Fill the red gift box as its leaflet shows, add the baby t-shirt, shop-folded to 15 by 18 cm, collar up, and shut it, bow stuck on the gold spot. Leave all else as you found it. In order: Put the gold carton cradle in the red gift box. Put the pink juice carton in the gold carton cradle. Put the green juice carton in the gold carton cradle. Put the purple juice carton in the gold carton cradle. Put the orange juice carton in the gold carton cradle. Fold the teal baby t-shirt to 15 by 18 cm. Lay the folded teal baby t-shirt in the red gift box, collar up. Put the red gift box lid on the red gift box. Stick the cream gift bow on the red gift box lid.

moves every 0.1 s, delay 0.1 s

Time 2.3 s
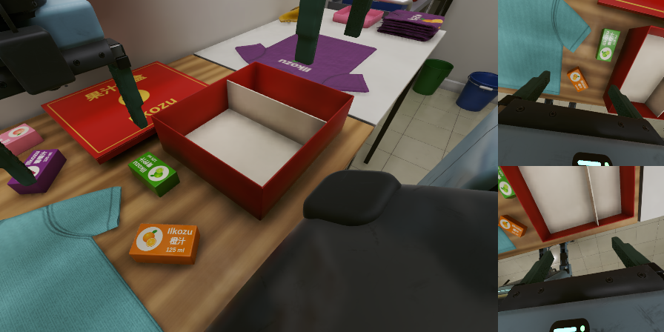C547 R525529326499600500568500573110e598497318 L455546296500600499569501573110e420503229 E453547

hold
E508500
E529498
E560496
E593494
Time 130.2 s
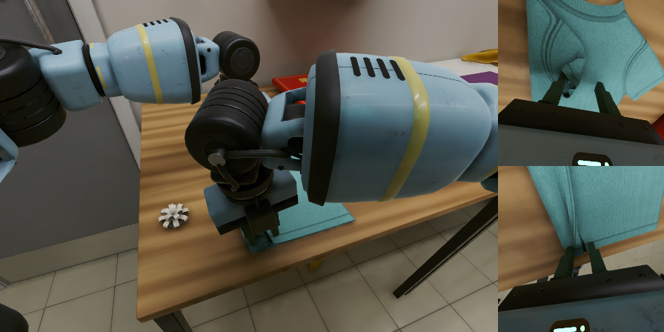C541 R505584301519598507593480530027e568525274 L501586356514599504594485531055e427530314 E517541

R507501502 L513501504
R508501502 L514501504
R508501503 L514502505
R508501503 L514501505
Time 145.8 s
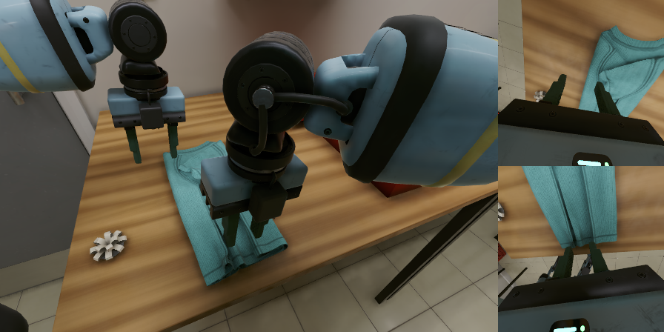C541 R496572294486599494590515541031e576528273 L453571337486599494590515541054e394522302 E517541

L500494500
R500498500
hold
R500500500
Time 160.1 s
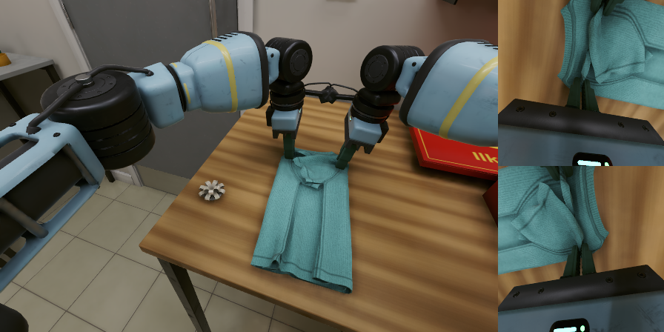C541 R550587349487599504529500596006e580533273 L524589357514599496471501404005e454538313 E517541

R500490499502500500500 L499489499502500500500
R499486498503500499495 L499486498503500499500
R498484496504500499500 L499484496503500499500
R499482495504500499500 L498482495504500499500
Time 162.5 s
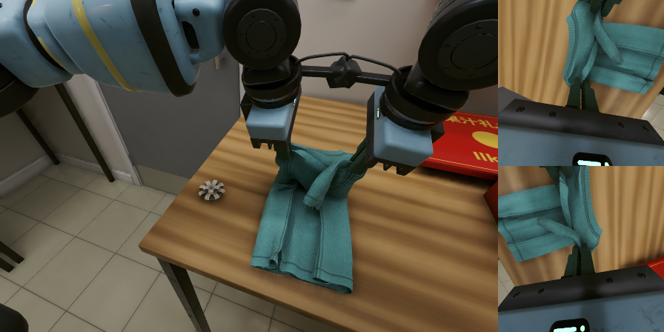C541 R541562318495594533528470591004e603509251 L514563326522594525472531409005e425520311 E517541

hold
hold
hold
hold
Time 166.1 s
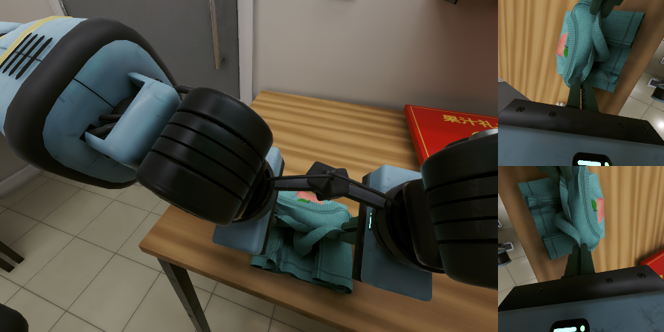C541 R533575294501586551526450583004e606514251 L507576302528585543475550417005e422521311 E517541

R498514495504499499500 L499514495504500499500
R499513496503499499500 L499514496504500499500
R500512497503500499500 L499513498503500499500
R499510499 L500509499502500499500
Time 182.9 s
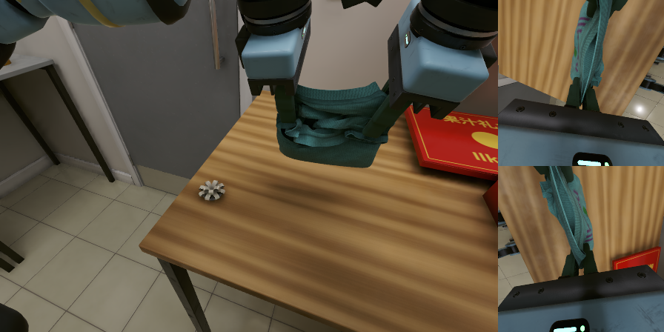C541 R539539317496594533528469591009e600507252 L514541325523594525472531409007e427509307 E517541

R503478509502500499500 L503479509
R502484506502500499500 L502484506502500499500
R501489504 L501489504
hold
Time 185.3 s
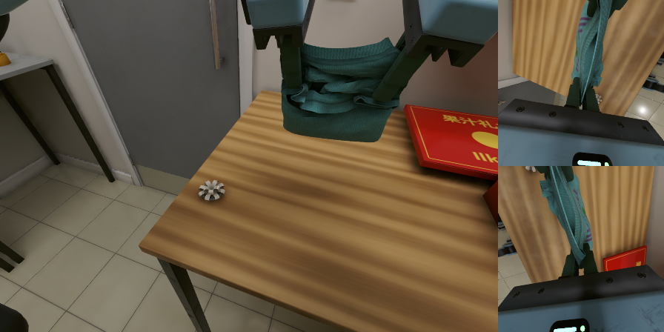C541 R540532320496593535528467590009e598505252 L515533328523593527472533410007e429506306 E517541

hold
hold
B500497500
B501493499
B502489498
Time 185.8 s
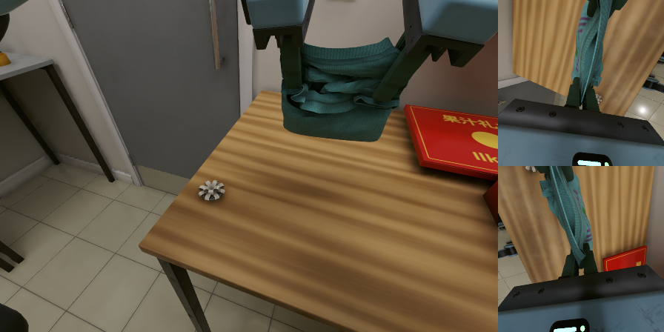C541 R540532320496593535528467590009e599505252 L515533328523593527472533410007e430506306 E517541

B502486498
B502483498
B502480498
B502477497
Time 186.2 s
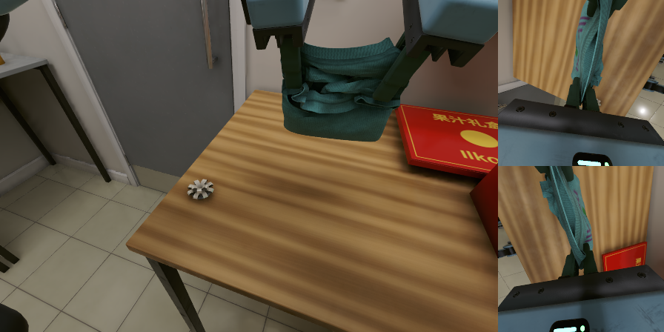C541 R540532320496593535528467590009e599505252 L515533328523593527472533410007e431506305 E517541

B503474497
B503472496
B503470496
B504468496
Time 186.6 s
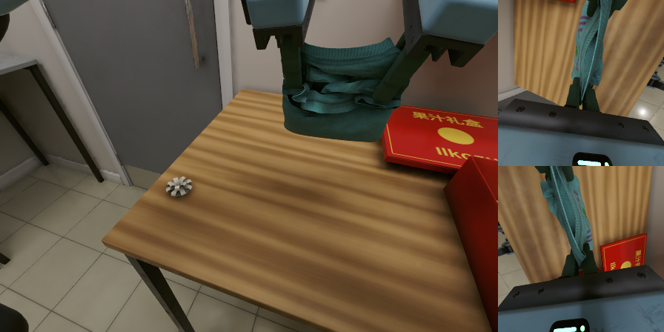C541 R540532320496593535528467590009e599505252 L515533328523593527472533410007e431506305 E517541

B504466496
B504464495
B504463495
B505462495
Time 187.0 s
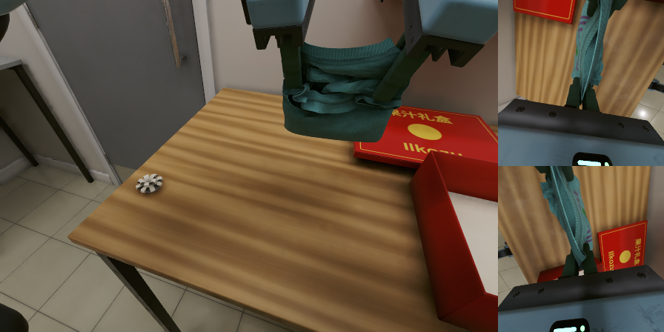C541 R540532320496593535528467590009e598505252 L515533328523593527472533410007e429506306 E517541

R500500500 B505461495
B504461495
B504461495
B504461495
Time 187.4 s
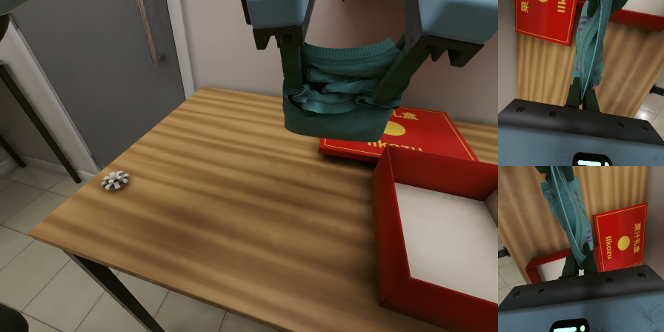C541 R540532320496593535528467590009e600505252 L515533328523593527472533410007e431506305 E517541

B504462496
B504463496
B504464495
B504465495
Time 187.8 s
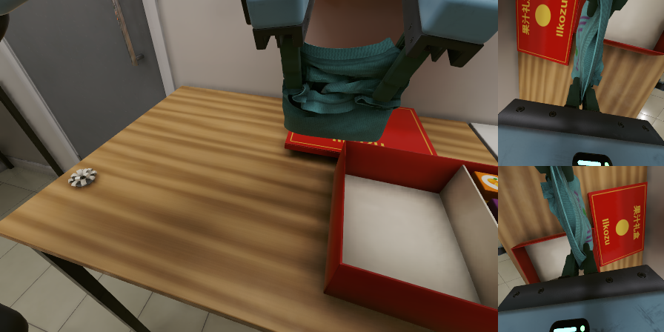C541 R540532320496593535528467590009e598505252 L515533328523593527472533410007e429506306 E517541

B504467496
B504469496
B504471496
B503474497
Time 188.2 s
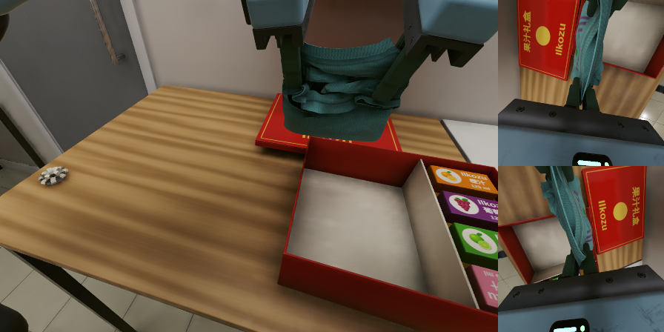C541 R540532320496593535528467590009e599505252 L515533328523593527472533410007e431506305 E517541

B502477497
B502479497
B502482498
B502485499
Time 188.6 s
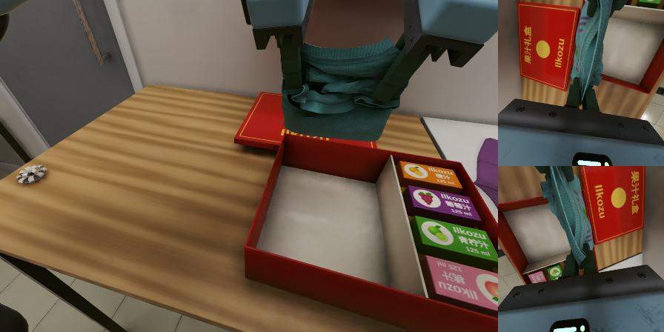C541 R540532320496593536528467590009e598505252 L515533328523593527472533410007e430506306 E517541

B502489499
B501492499
B500496499
hold
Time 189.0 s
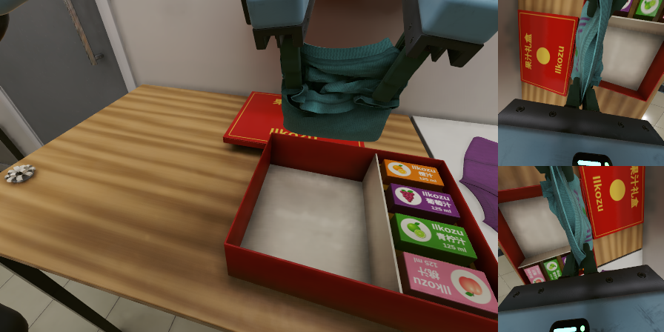C541 R540532320496593535528467590009e598505252 L515533328523593527472533410007e429506306 E517541

hold
hold
hold
hold
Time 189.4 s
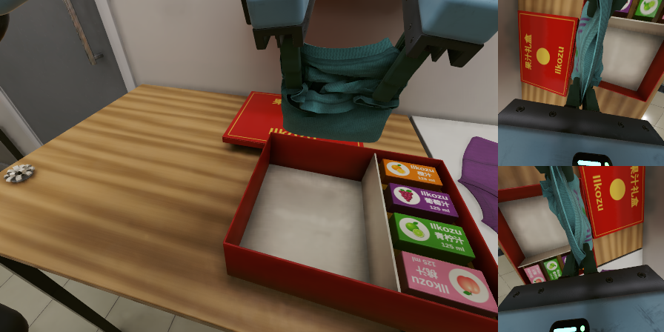C541 R540532320496593535528467590009e598505252 L515533328523593527472533410007e429506306 E517541

E494501
E474503
E446505
E426506
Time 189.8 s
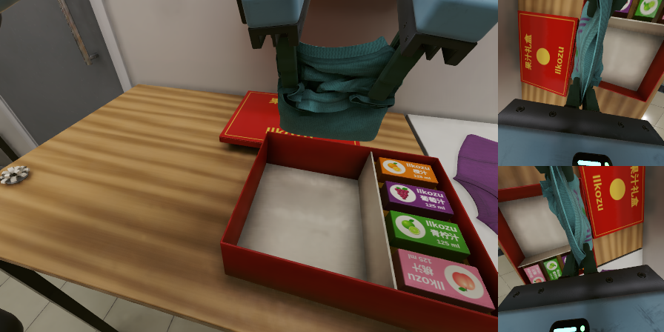C541 R535531322494593535522467592009e596504258 L510533329522593529477533408007e425506302 E514542

E427506
E450504
hold
hold
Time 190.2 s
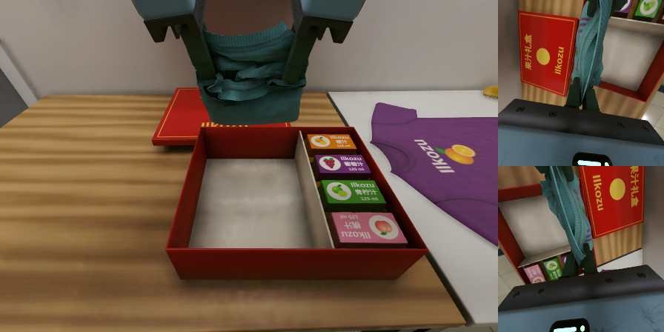C543 R508531329485593532497467594009e584504284 L482532328513593533503533406007e408506279 E498543

hold
hold
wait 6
R500501500 L500501500
R500506500 L500506500
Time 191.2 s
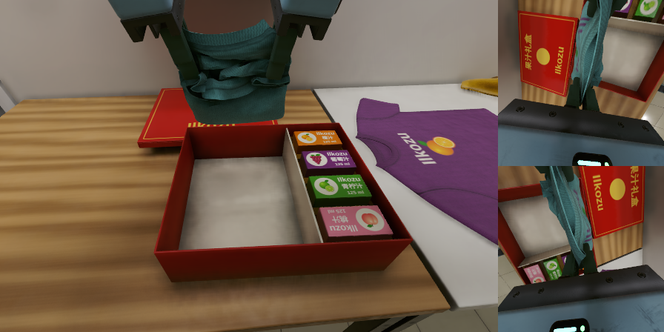C543 R506531329484593532495467594009e583504285 L480532328512593534505533406007e407506277 E497543

R501513501499501500500 L500514501499500500500
R501522502 L500523503
R501529504499501500500 L501530504498500500500
R502533505499500500500 L501533505
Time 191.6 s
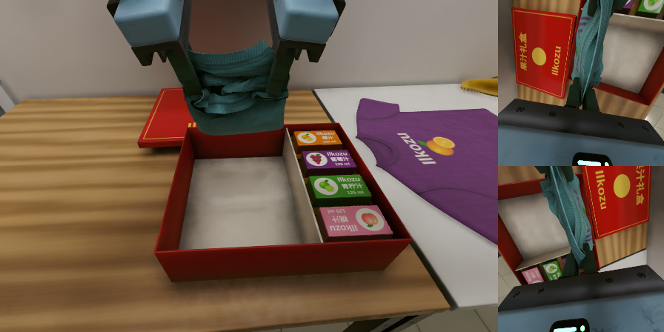C543 R507540330485594531496468595009e585508287 L480541329512594532505532405007e406510279 E497543

R502534504499500500500e506514505 L501534505499500500500e497514505
R501533503499500500500e505513504 L501533504499500500500e496513504
R501531502499500500500e504513504 L501531502499500500500e497513504
R500529500e504513504 L500529500e497513504
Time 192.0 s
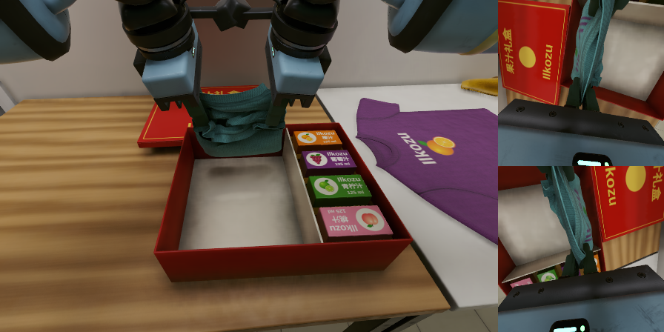C543 R507552332485594529495470595009e587513289 L481554330513594531505530405007e405515281 E497543

R500525497e504511503 L500525497e495511502
R500521492e505508501 L500522492e494509501
R501519487e506506500 L501519487
R501518484 L501518484
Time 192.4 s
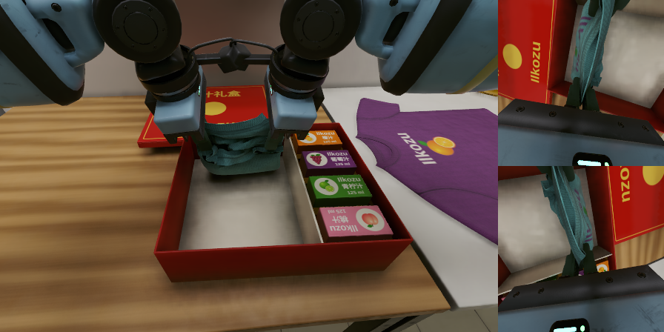C543 R507564329485594529495470595009e589518290 L481566327513594530505530405007e402521282 E497543

R501518482499500500500 L501517483
R501518483 L501518483499501500500
R501518484499500500500 L501519484498500500500
R501519486498500500500 L500520486498500500500
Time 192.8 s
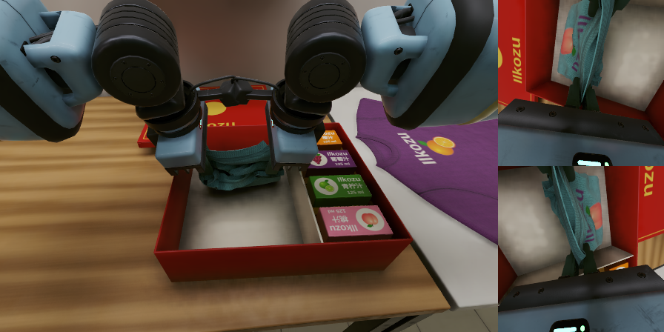C543 R508572321485595528495471595009e592521290 L481574320513595529505529404007e400524282 E497543

R501520488 L500519489
R500516492499501500500 L500516492499500500500
R500511495 L501511495
R500505498 L500505498499500500500e500500500
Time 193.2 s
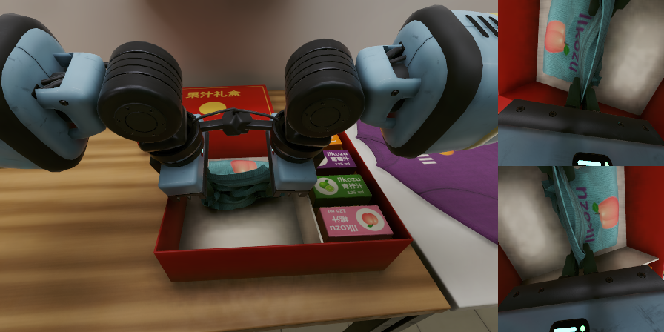C543 R508579317485595527496472596009e592525291 L481580316513595528505528404007e399527282 E497543

Le501498500
L500500500
hold
hold
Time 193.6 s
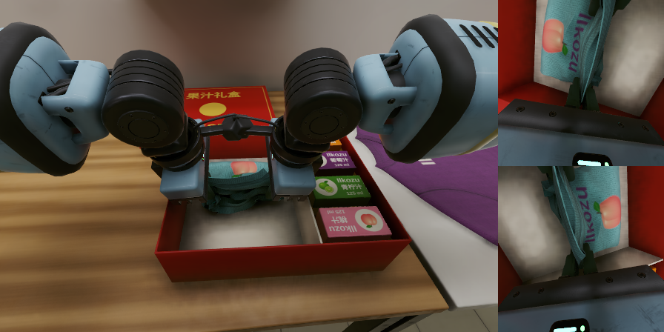C543 R508580317485595527496473596009e592525291 L481581316513595527505527404007e399528282 E497543

hold
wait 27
R500505499 L500505500
R500510499 L500509499
R500511499 L500511499
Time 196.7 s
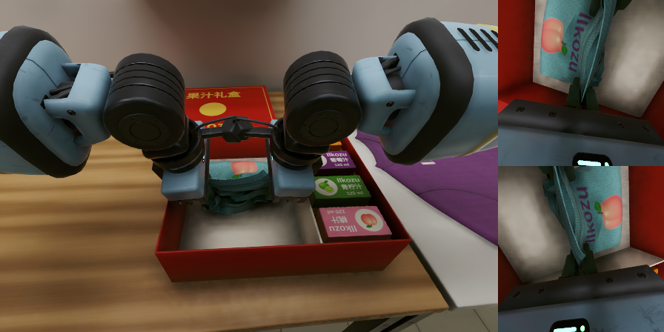C543 R508582317485595527496473596009e592526291 L481583316513595527505527404007e399529283 E497543

R500509500499500500500 L500510500
R500508500 L500508500
R500507500499500500510e500500500 L500506499499500500506
R501505498498500500504 L500504498498500500500
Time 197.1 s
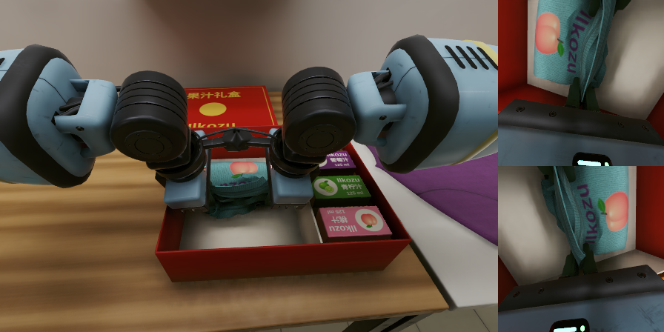C543 R508585317485595526495473596017e592527292 L481586316513595527505527404012e399530283 E497543

R501504497497500500500 L500503497497500500507
R501502497497500500505 L500503497496500500500
R501502496496500499510 L500502496496500500506e501498500
R500501496496500499500 L500502495496500500500
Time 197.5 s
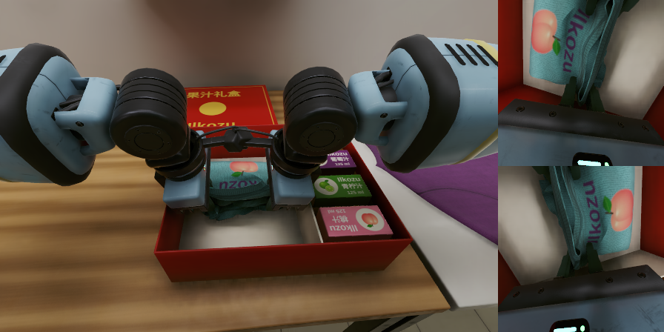C543 R508585316484596522495477597024e593527292 L481586315513596523505523403024e399531283 E497543

R500501497496500500507 L501502496496500500507
R500501496497500500500 L501502497
R500500497498500500506 L500502496498500500506
R500500496498500500500 L500501495497500500500
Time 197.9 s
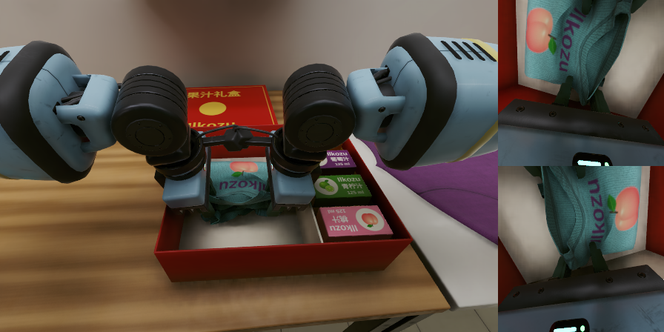C543 R508585314485597517495482598037e592527292 L481586313513597519505519402036e399530283 E497543

R500501496497500500506 L500502496497500500506
R500501497 L500501497497500500500
R500500498498500499504 L500501497498500500505
R500500498 L500501497
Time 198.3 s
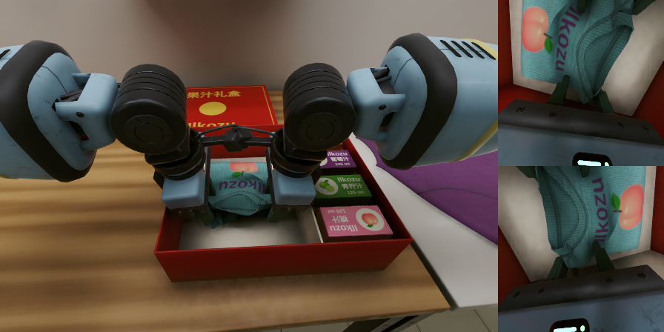C543 R508585313485598514495485599047e592528292 L481586311514598515505515401047e399530283 E497543

R500500499499500500500 L500501498499500500500
hold
hold
hold
R500501498498500500509 L500501499498500500509
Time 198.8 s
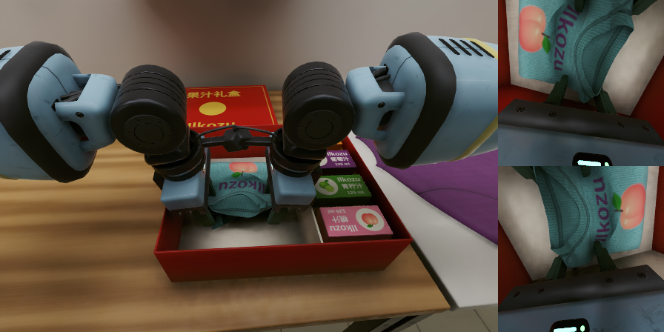C543 R508585312485598513495486599047e592528292 L481586311514598515505514401047e399530283 E497543

R500501497496500500520 L501501497496500500520
R500500496496500500500 L501500496496500500500
R500500495496500500510 L500499495496500500517
R501499494496500499500 L500498494496500500500
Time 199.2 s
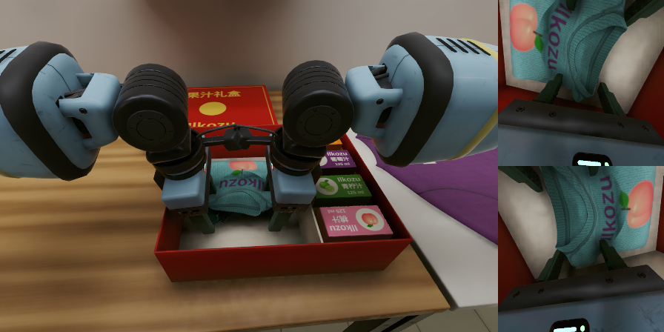C543 R508585311485598509495490599074e592528292 L482586310514599510505509401074e399531283 E497543

R501497494496500499511 L500497494496500500511
R500496494496500500500 L501496494497500500500
R500495494497500500507 L501495494497500500507
R500494494497500500500 L500493495497500500500
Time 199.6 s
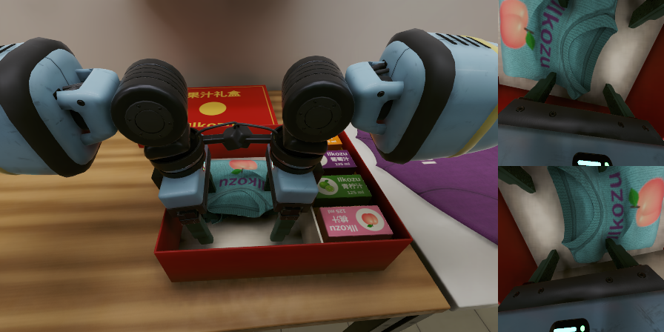C543 R508584308486599504495496600088e592528292 L482585307514599505505505400089e400531283 E497543

R500491495496500500500 L500491495496500499500
R500487497 L500487497
R500482499 L500482499
R500476502e498486497 L500476502e503485498
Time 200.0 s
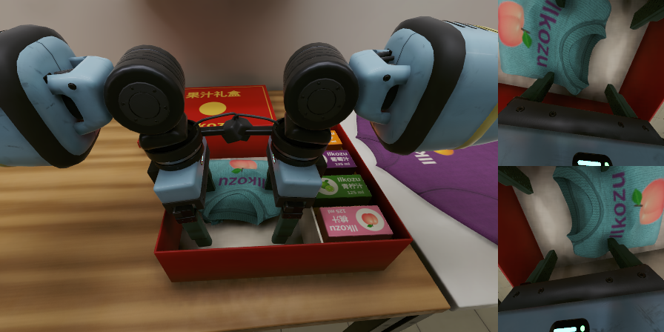C543 R508579306486599499495500600096e592526291 L482580305514599501505500400096e400529283 E497543

R500472505e497485497 L500472504
R501470509e496485497 L498470507
R503469512 L496469511
R507470514 L492470513
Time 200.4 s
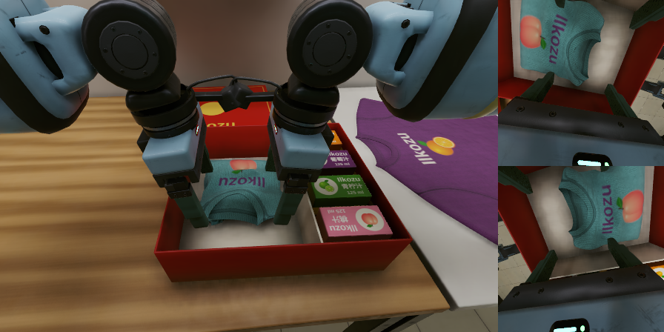C543 R509566309486599499495500600096e591520290 L481568308514599501505500400096e401522282 E497543

R511473515 L487472514
R514477515 L484478513
R516484513 L483484511
R513490509 L486490508
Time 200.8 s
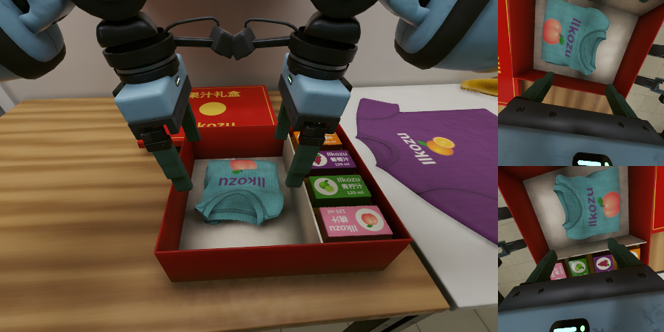C543 R514555315486599499495500600096e593517289 L476557313514599501505500400096e399519280 E497543

R508495505 L491495505
R504498502
R501500501500501500500
hold
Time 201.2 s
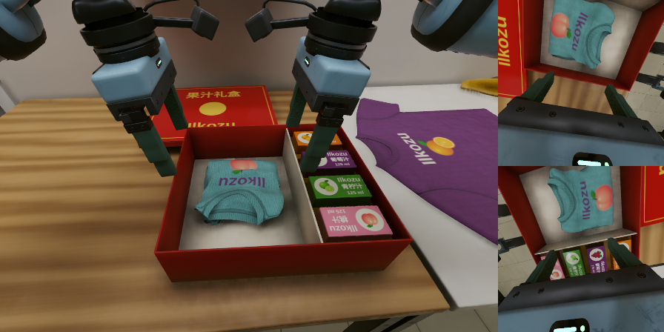C543 R517553317486599499495500600096e594517288 L472555315514599501505500400096e398519279 E497543

R500500500 L500500500
R499501499500500500490 L501501499500500500490
R494504494 L505504497
R488508489500500500477e496498501 L511508495500500500480e505499502
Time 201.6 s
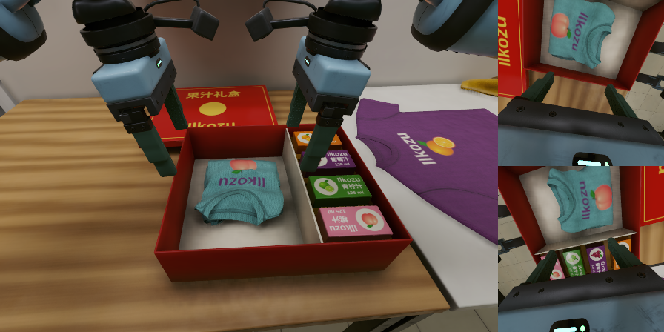C543 R516554317486599499496500600087e593517288 L473555315514599501505500400086e398520280 E497543

R482515487500500501500e493500503 L515515492500500499500e505502503
R480520486500500501486 L517521489500500499485e504506504
R483526486500500501500 L515525488500500499500
R488528486500500501491 L511527488500500499490
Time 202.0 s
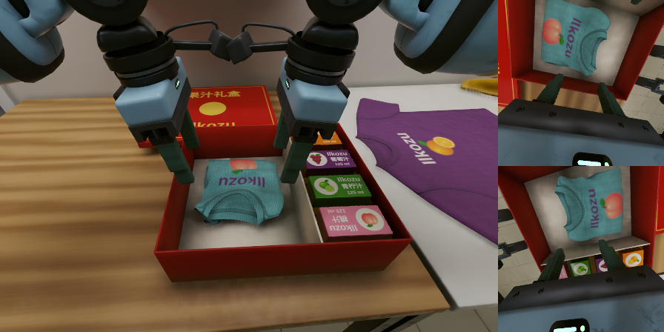C543 R509561311485599500495500600058e590519290 L479562311515599501505500400057e400521281 E497543

R493529486 L507529487
R497529488500499500497 L503530488
R500527491e504511502 L501527491
R501524494e504508501 L500524494
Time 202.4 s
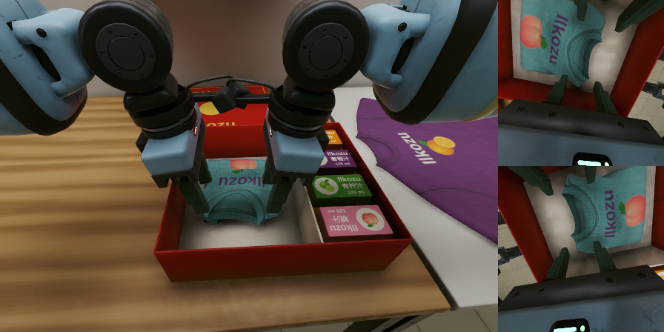C543 R506573306485599499495500600046e591524292 L482575306516599501505500400048e399527282 E497543

R500520497e503507501 L500521497
R500518499 L500517499500500500497
R500513500 L500513500
R500509500 L500509501
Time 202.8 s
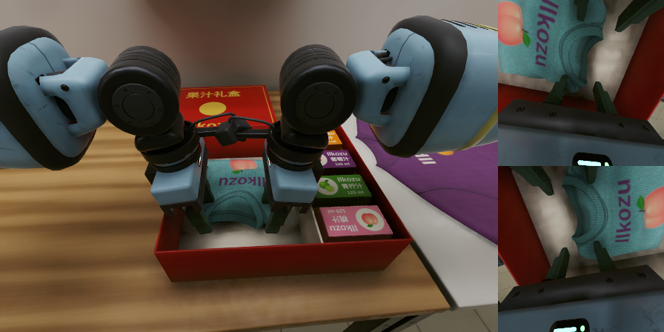C543 R506582304484599499495500600046e591527292 L482583304516599501505500400045e398531283 E497543

R500505500 L500505500
L500502500
hold
hold
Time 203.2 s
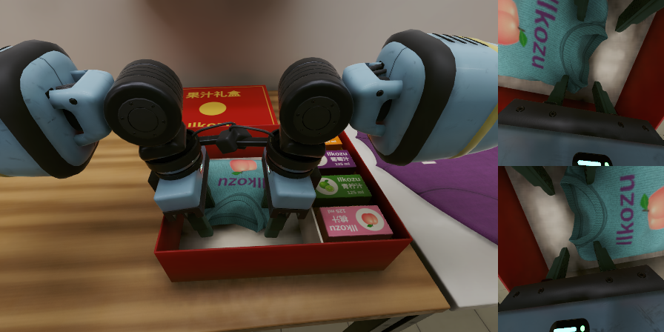C543 R506583305484599500495500600046e591528292 L482585305516599501505500400045e398532283 E497543

hold
L500502500
R501501499 L500504500
R501501498 L500503498
R501501497 L501502496e500496499
R501501496 L501501495
